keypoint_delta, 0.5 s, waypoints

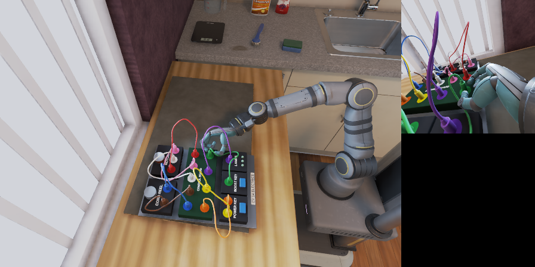R 29 671 431, -34 44 -83, -92 0 39, 12, tips 14 23 90, 15 55 91, 5 40 59. Base. Camera 1623, 0 79 61, 100 1 0

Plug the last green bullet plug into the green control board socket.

R510491524504498498496498502t500497500i500501501m500498502 B500500500
